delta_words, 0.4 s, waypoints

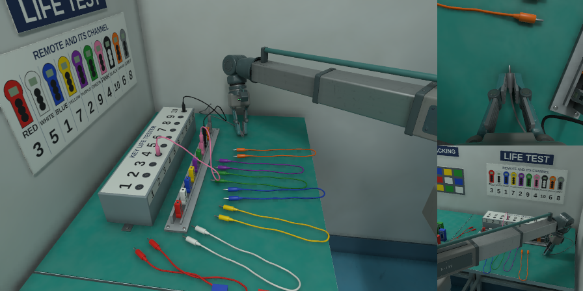R 65 517 924, 7 93 -37, -98 0 -20, 12. Base. Camera 538, -2 53 85, 100 4 0

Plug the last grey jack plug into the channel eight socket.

R left 7 tipnear 2 cw 29 close 1 B500500500
